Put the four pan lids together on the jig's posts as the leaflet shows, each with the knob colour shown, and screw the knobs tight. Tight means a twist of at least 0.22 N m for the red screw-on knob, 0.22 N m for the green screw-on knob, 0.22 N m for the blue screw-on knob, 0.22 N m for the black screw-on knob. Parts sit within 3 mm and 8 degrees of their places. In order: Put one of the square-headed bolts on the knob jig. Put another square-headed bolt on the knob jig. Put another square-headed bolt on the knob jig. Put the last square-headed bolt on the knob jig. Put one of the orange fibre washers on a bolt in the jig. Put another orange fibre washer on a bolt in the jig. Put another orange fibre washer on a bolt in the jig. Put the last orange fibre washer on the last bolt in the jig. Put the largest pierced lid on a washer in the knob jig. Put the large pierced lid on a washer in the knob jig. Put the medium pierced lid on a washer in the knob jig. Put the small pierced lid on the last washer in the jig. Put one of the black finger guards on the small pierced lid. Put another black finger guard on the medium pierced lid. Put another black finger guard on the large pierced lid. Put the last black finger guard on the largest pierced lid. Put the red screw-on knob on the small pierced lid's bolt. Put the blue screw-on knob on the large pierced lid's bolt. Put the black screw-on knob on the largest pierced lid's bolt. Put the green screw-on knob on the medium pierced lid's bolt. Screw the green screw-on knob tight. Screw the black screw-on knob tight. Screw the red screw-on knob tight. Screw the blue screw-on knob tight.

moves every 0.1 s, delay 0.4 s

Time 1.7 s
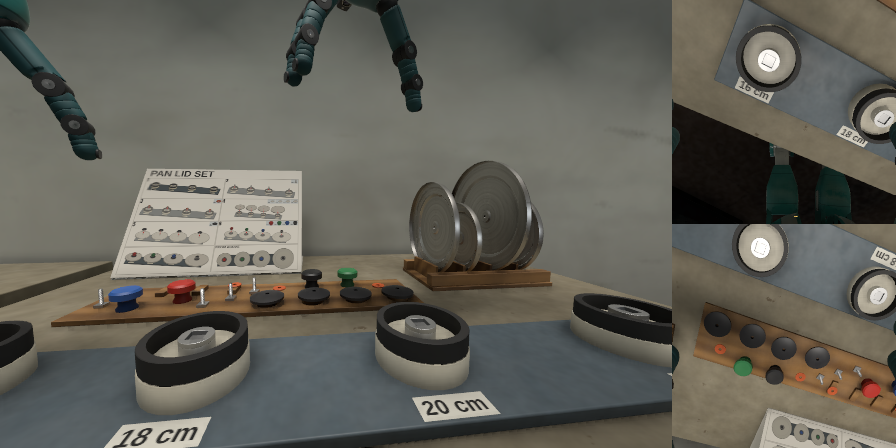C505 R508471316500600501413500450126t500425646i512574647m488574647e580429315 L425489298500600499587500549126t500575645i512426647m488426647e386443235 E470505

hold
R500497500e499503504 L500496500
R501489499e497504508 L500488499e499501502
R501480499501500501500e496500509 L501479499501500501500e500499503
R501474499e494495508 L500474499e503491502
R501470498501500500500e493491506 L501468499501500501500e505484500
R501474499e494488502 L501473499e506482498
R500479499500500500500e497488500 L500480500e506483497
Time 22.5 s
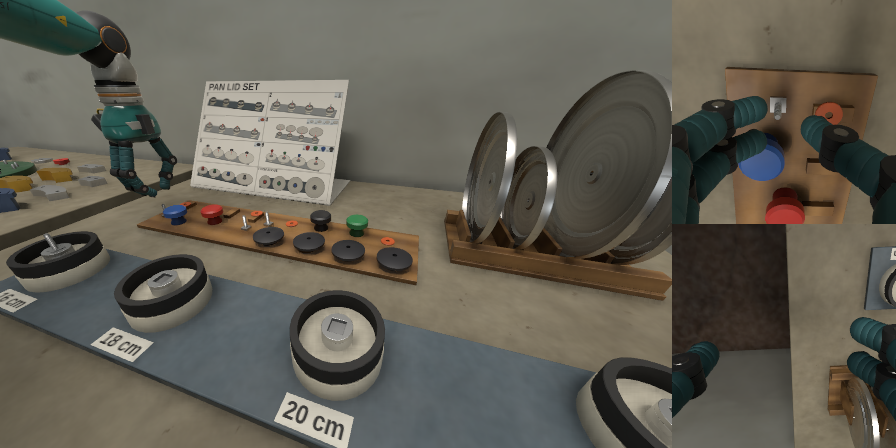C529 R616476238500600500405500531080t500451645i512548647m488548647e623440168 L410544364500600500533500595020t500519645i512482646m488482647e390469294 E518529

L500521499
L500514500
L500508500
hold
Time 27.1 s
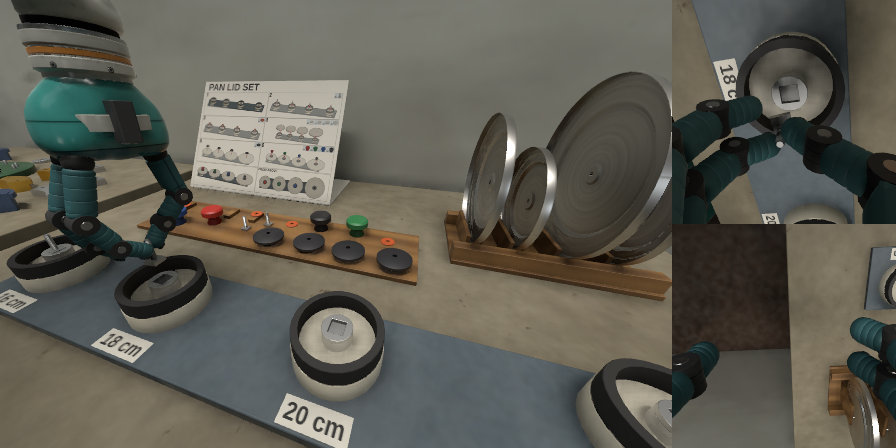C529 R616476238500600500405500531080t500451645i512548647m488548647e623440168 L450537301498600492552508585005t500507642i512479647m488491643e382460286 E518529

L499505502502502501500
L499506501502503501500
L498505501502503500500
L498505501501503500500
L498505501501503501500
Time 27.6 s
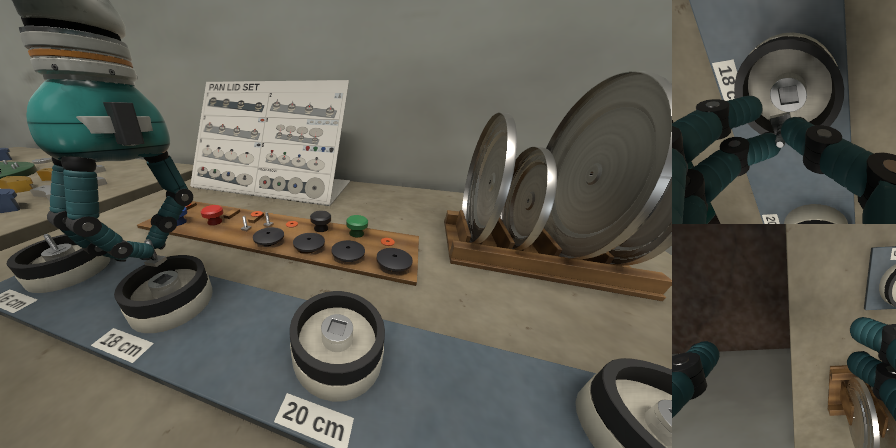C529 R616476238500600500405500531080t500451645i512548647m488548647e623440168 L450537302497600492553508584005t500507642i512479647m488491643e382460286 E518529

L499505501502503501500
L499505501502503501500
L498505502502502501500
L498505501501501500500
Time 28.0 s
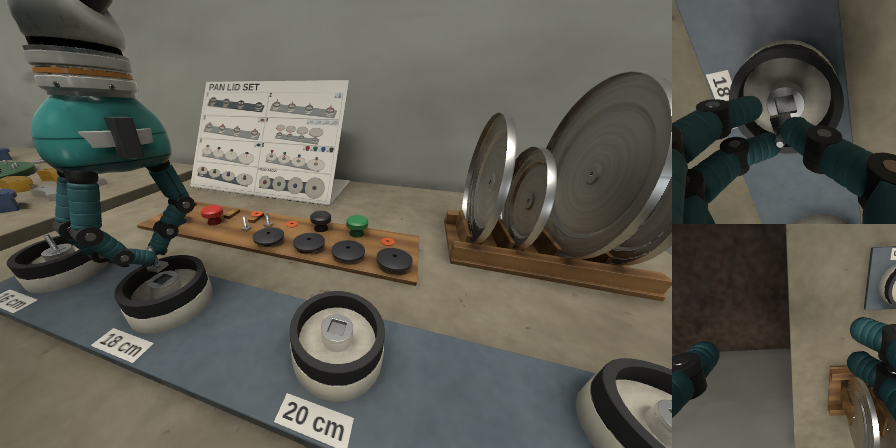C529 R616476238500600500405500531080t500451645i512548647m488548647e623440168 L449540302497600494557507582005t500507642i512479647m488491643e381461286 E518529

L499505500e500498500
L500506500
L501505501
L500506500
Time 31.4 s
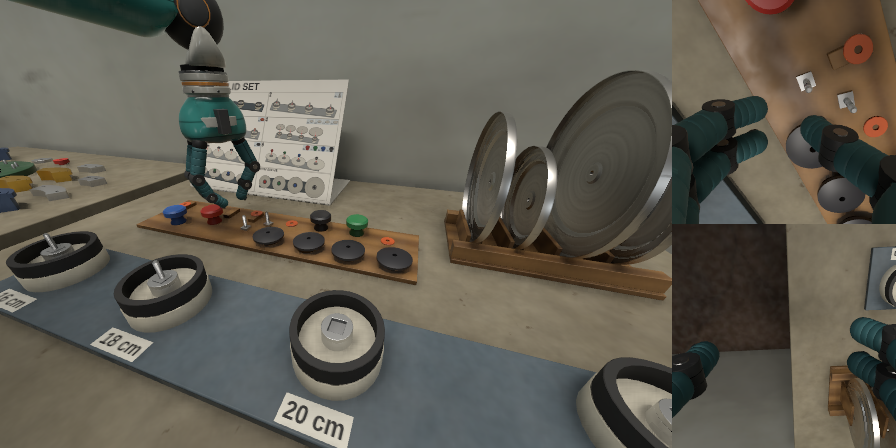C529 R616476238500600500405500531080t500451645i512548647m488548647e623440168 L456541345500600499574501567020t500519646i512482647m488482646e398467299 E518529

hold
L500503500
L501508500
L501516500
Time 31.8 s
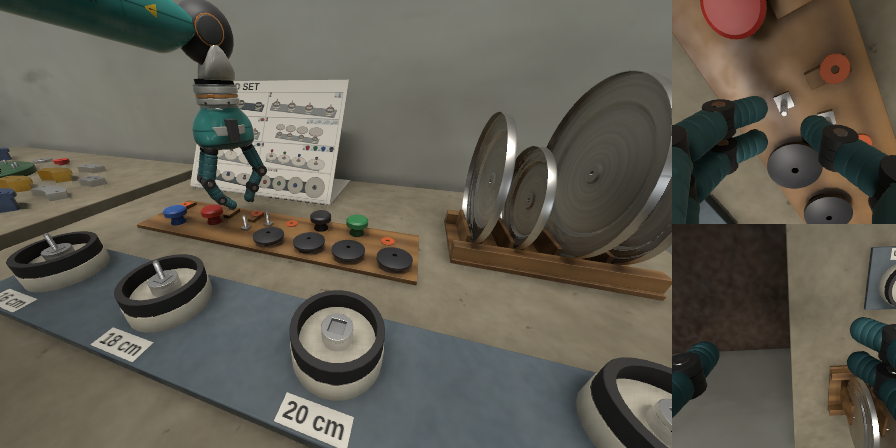C529 R616476238500600500405500531080t500451645i512548647m488548647e623440168 L457544349500600500575500566020t500519646i512482647m488482646e401470301 E518529

L500522501
L500519501
L500514500
hold
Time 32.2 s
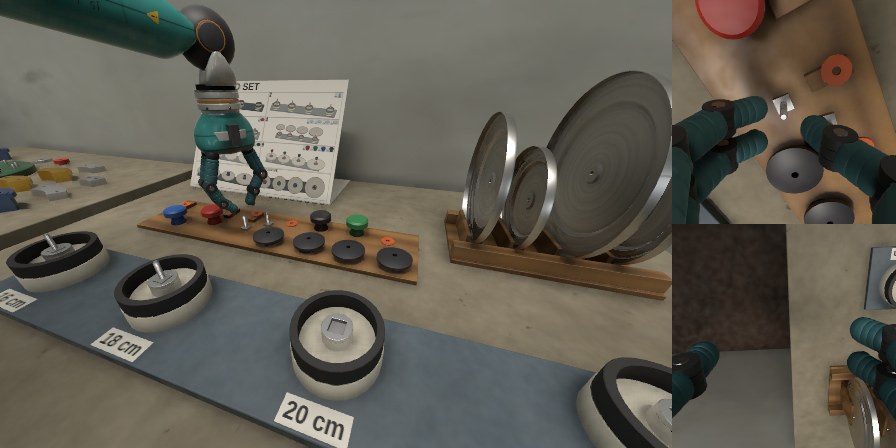C529 R616476238500600500405500531080t500451645i512548647m488548647e623440168 L457547349500600500575500566020t500519646i512482647m488482646e402471301 E518529

hold
L500500500
hold
Lt500499501i500498500m500501501
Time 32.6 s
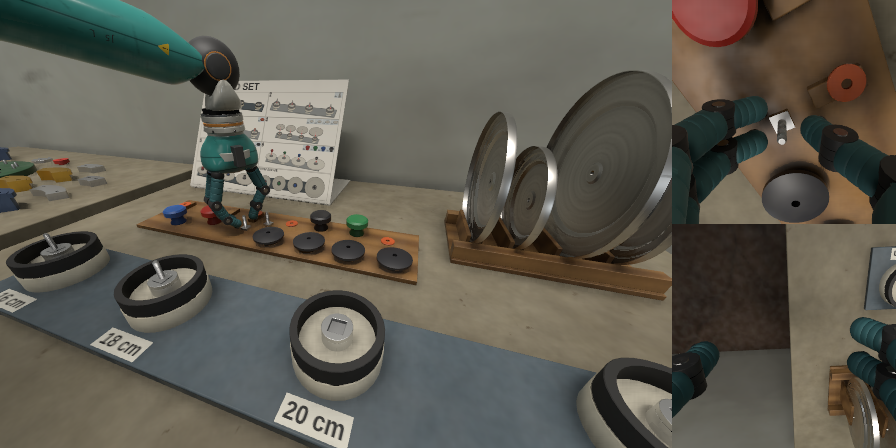C529 R616476238500600500405500531080t500451645i512548647m488548647e623440168 L457554349500600500575500566020t500519646i512482647m488482646e403475301 E518529

Lt500495498m500503499
Lt500495498
Lt500495498i500498500m500503499
Lt500495498m500503499
Lt500495498m500503499
Lt500496498m500503499
Lt500496499m500503499
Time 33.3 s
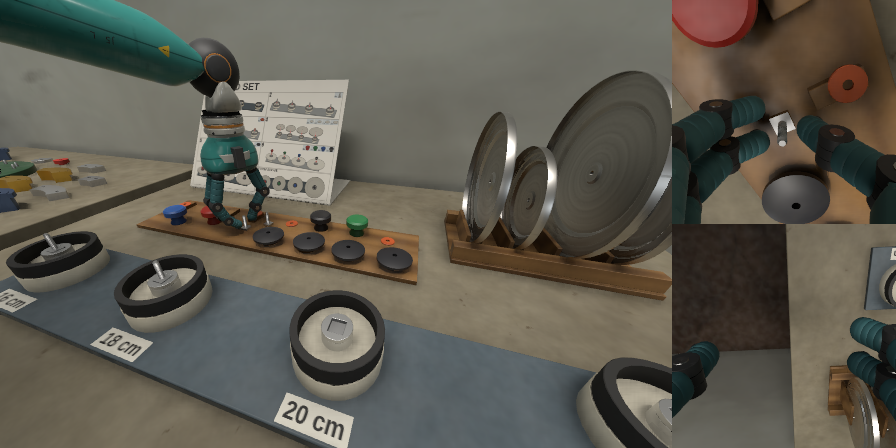C529 R616476238500600500405500531080t500451645i512548647m488548647e623440168 L457554349500600500575500566016t500516645i512480647m488484646e403475301 E518529

Lt500497499m500503499
Lt500497499m500503499
Lt500497499m500503499
Lt500497499m500503499
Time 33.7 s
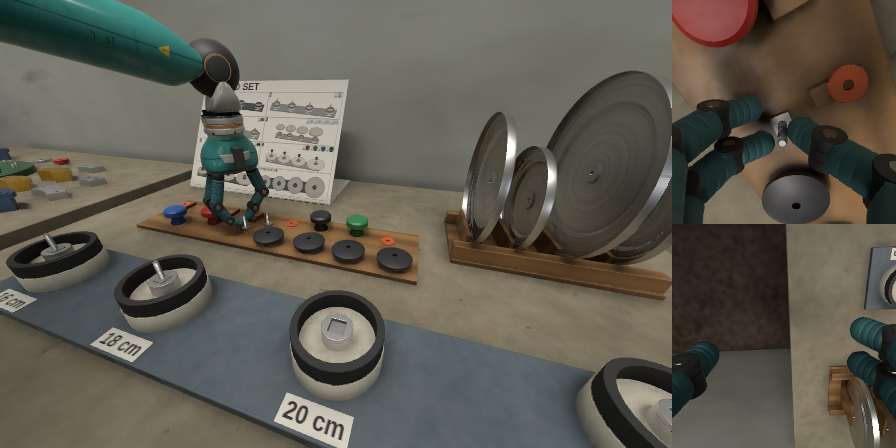C529 R616476238500600500405500531080t500451645i512548647m488548647e623440168 L457554349500600500575500566010t500510642i512479647m488487645e403475301 E518529

Lm500503499
L500499500
L500493500
L500485500
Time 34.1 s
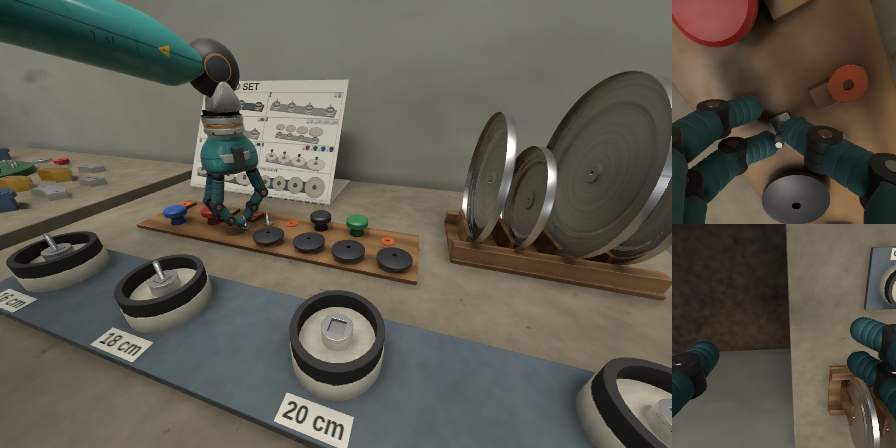C529 R616476238500600500405500531080t500451645i512548647m488548647e623440168 L457554349500600500575500566006t500507642i512479647m488490644e403475301 E518529

L501473498
L504463495
L510462486500501500500
L517469476499502500500
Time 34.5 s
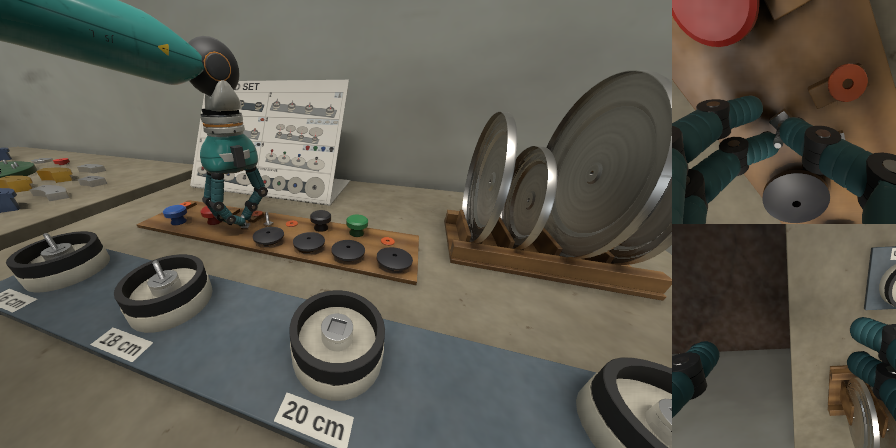C529 R616476238500600500405500531080t500451645i512548647m488548647e623440168 L457553349500600500575500566004t500506641i512479647m488490644e403474301 E518529

L523481467498502501500
L528491461498502501500
L530498458498503501500
L530500457498503501500e512498506
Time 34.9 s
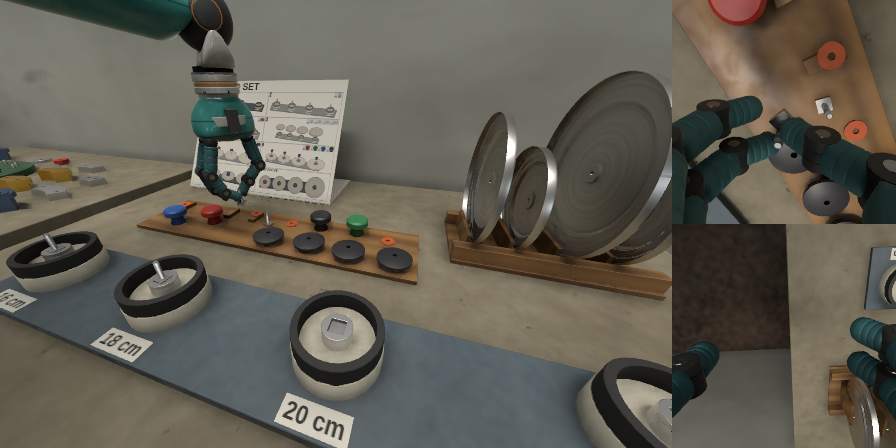C529 R616476238500600500405500531080t500451645i512548647m488548647e623440168 L459539346500600501576500565004t500506641i512479647m488490644e401468301 E518529

L529500458498503501500
L530500458498503501500
L529501458498503501500
L529500458498503501500
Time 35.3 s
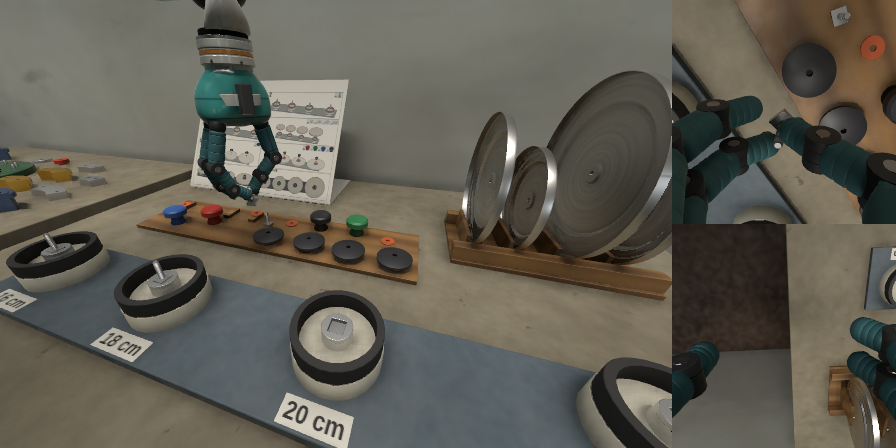C529 R616476238500600500405500531080t500451645i512548647m488548647e623440168 L470533330499600499578502562004t500506641i512479647m488490644e402465301 E518529

L530500458498502501500
L530501458498502501500
L528503459498503500500
L526505463498503500500
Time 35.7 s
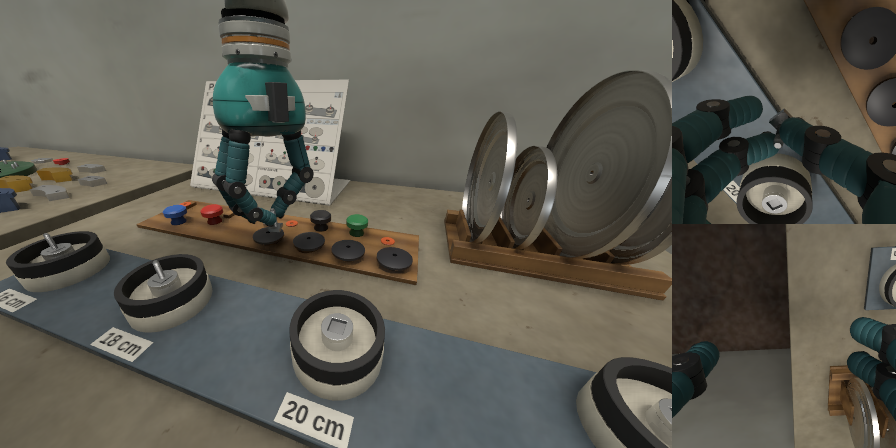C529 R616476238500600500405500531080t500451645i512548647m488548647e623440168 L483533311497600497581505559004t500506641i512479647m488490644e411466305 E518529

L519506473
L512506484499501500500e517502501
L505504492
hold
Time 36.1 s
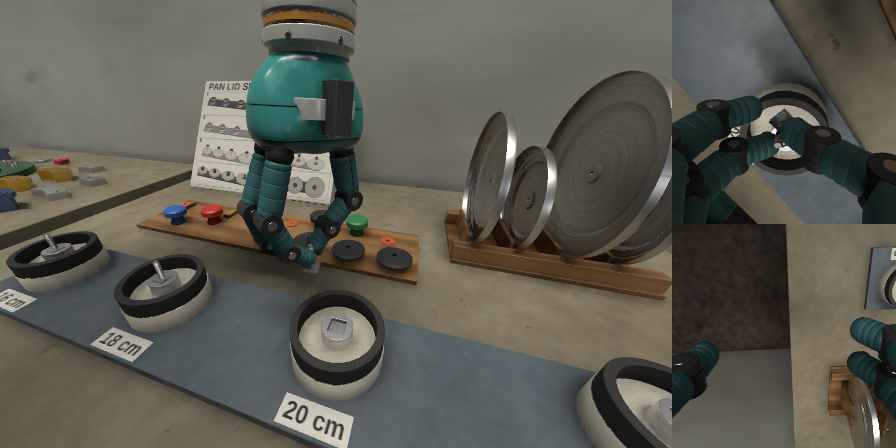C529 R616476238500600500405500531080t500451645i512548647m488548647e623440168 L495534292495600495583507555004t500506641i512479647m488490644e424469309 E518529

hold
hold
hold
L500502501499501500500
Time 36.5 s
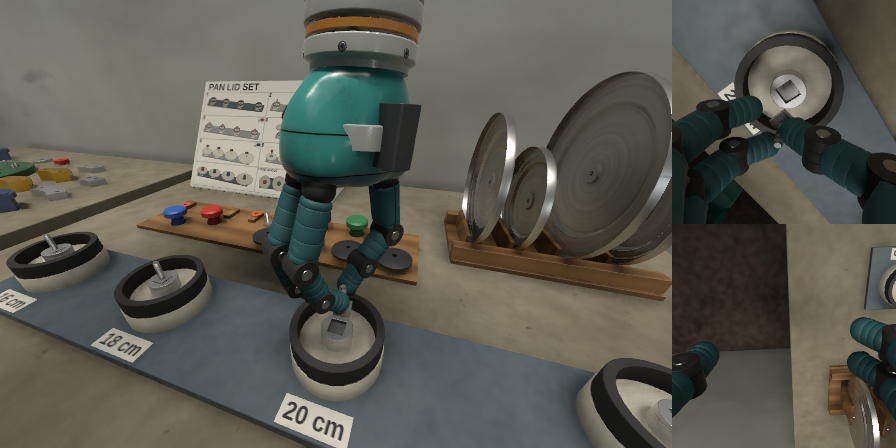C529 R616476238500600500405500531080t500451645i512548647m488548647e623440168 L501536284495600494584508554004t500506641i512479647m488490644e433470309 E518529

L499504503499502501500
L499505503499503501500
L499505503499503500500
L499506503499503500500
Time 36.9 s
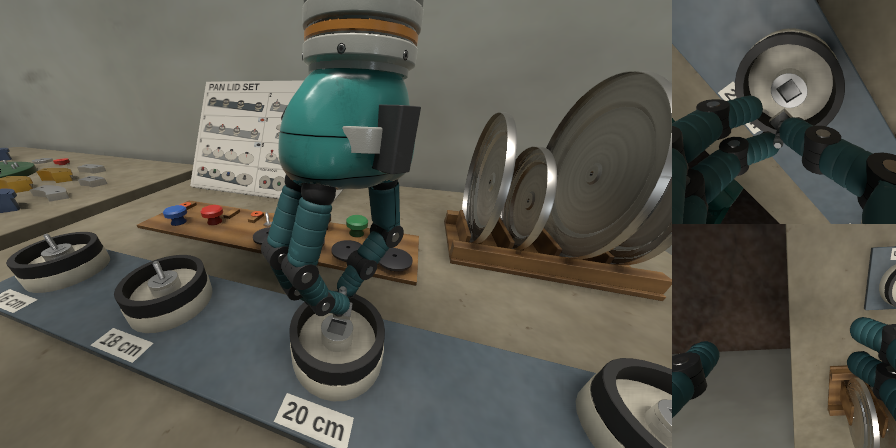C529 R616476238500600500405500531080t500451645i512548647m488548647e623440168 L501536284495600493584508553004t500506641i512479647m488490644e433471309 E518529

L499505502499503500500
L499505502498503500500
L499505503498503501500
L499505503499503501500
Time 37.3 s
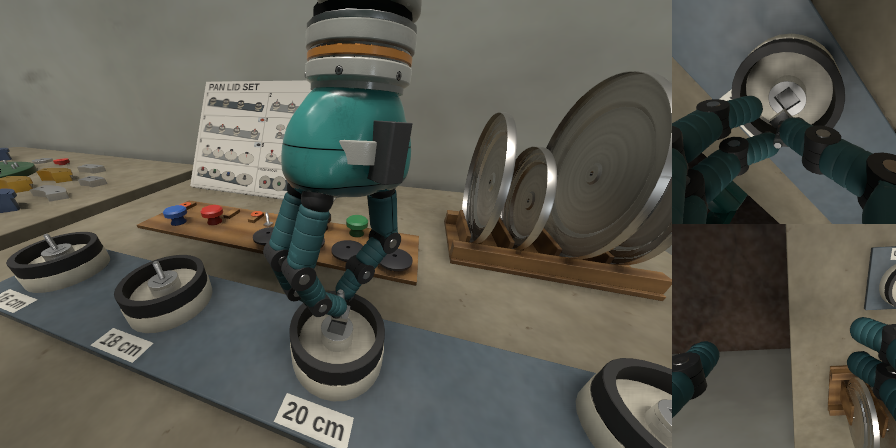C529 R616476238500600500405500531080t500451645i512548647m488548647e623440168 L500539285494599492586510550004t500506641i512479647m488490644e432472309 E518529

L499505502499503500500
L500505501
L500506501500500500500
L500506500
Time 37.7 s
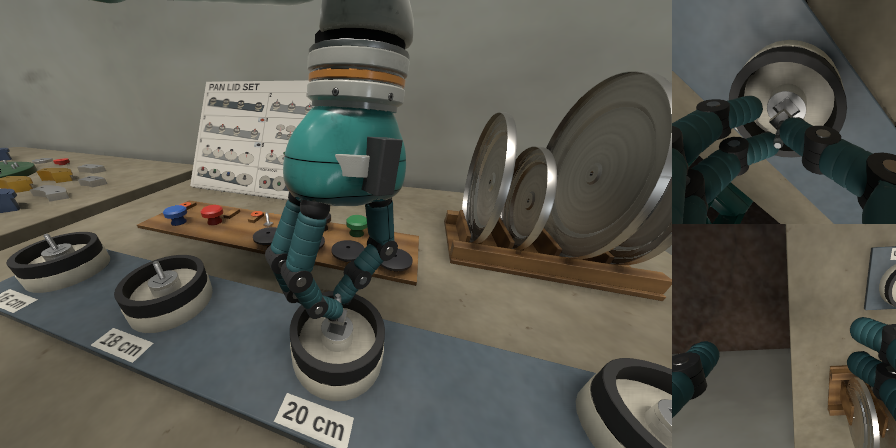C529 R616476238500600500405500531080t500451645i512548647m488548647e623440168 L500541286492599489588512545004t500506641i512479647m488490644e432473309 E518529

L500506500
L500505500
L500504500
hold
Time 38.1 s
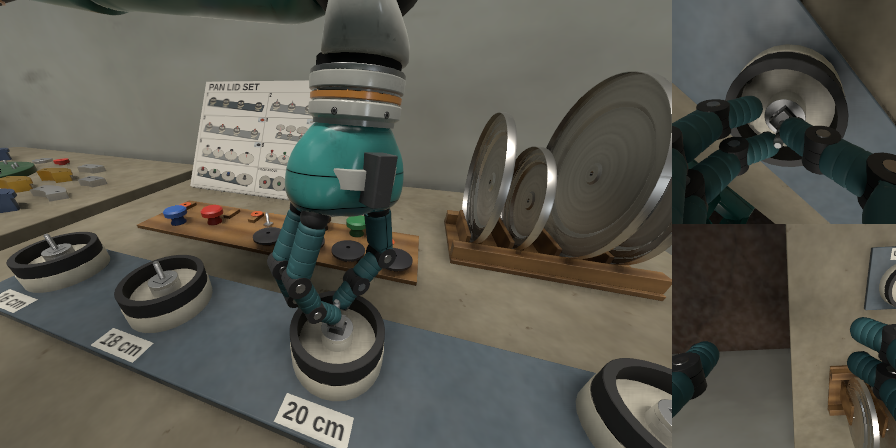C529 R616476238500600500405500531080t500451645i512548647m488548647e623440168 L500543286492599489589512544004t500506641i512479647m488490644e432475309 E518529

hold
hold
Lt500499500m500501500
Lt500501500m500499500
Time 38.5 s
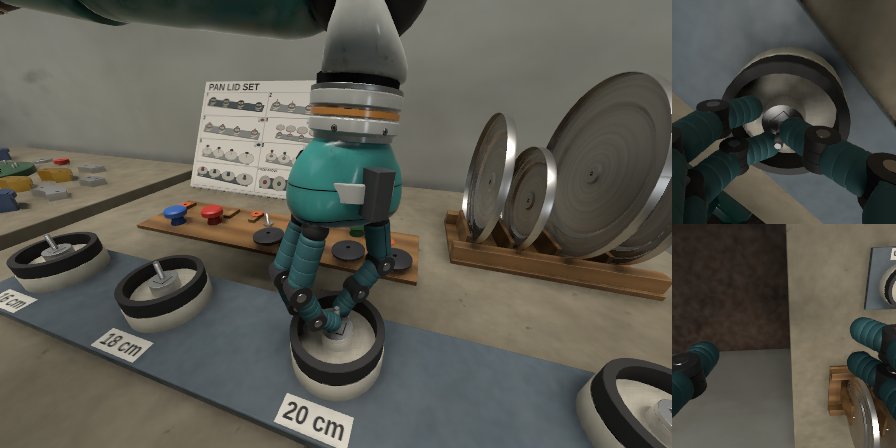C529 R616476238500600500405500531080t500451645i512548647m488548647e623440168 L500545286492599489589512544005t500506641i512479647m488490644e432476309 E518529

Lt500502500i500498500m500498500
L500499500i500499500
L500494500i500502500
L500487500i500504500
L500480501t500506502m500496501
L498478504t500508503m500495502
L493485513501498500500t500509503m500495502
L488494524501497499500m500496502
L482498534501496499500t500504502
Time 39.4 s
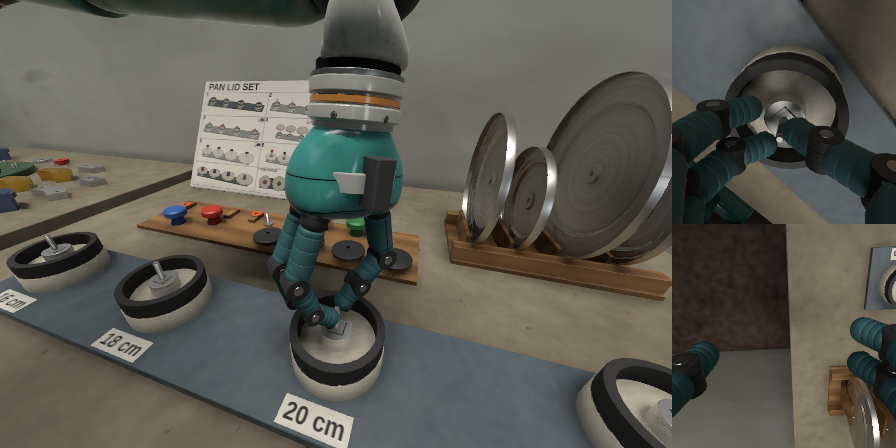C529 R616476238500600500405500531080t500451645i512548647m488548647e623440168 L500543286492599489589512544007t500508641i512480647m488489644e432475309 E518529

L478499540502496499500
L477500544503495499500
L478500544503495499500
L477500544503495499500
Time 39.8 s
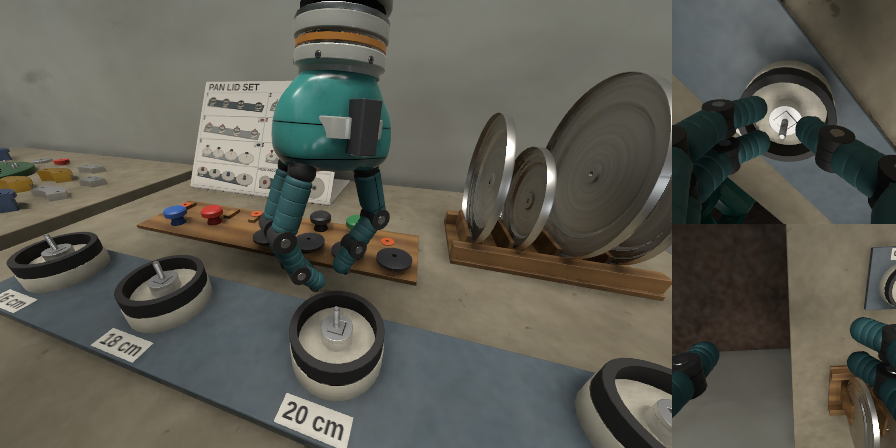C529 R616476238500600500405500531080t500451645i512548647m488548647e623440168 L497536292493599490588511546017t500517644i512482647m488484646e427470309 E518529

L477500543503495499500
L477500544502495499500
L477500544502495499500
L478502543503495499500
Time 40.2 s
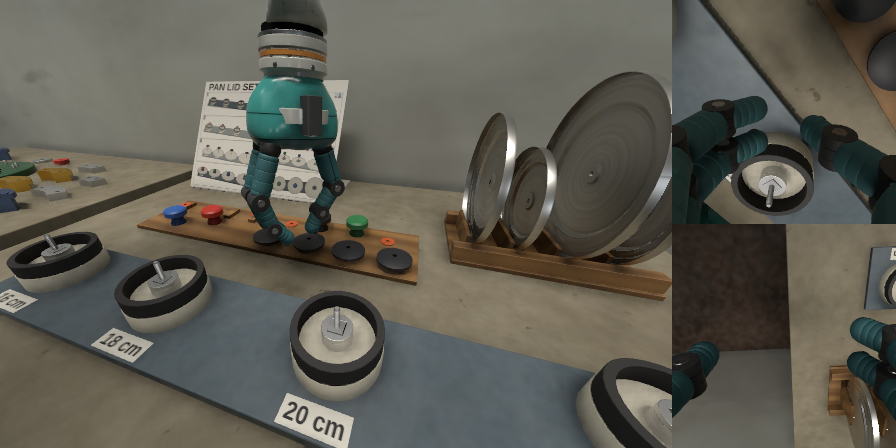C529 R616476238500600500405500531080t500451645i512548647m488548647e623440168 L488536311496600493585508553020t500519646i512482647m488483647e416469307 E518529

L478505543503496499500
L479512541503496499500
L481518536503496499500
L486517526502497499500
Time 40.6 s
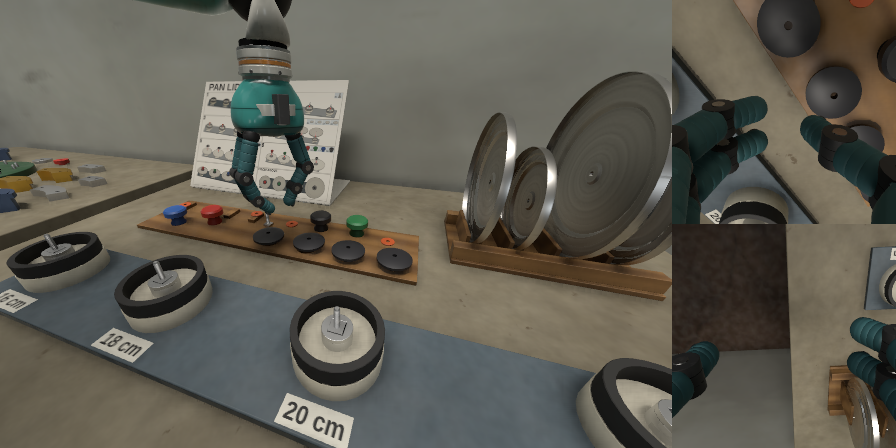C529 R616476238500600500405500531080t500451645i512548647m488548647e623440168 L478536330498600495581505559020t500519646i512482647m488482647e411468305 E518529

L491512517502498500500
L496506508
hold
hold
